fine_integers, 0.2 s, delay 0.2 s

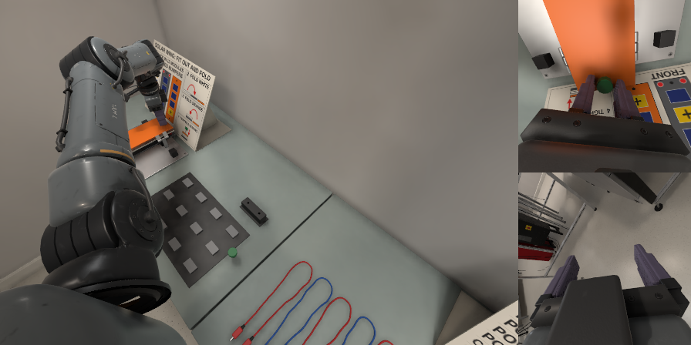R -416 -257 949, -78 -20 -59, 15 86 -49, 94. L 52 891 874, 0 0 -100, -7 100 0, 33. Base. Head 71 52. Camera 184 72 1462, 20 59 -78, 95 -32 0
-41597,-25683,94921,-4464,-22033,4975,9400,5223,89080,87448,-1024,31353,-29,3338,0,0,0,12479,9018

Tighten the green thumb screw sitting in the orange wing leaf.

-41636,-25682,94936,-4464,-22029,4975,9400,5222,89078,87348,-5242,30926,-19,3338,-8,0,1,12471,9018
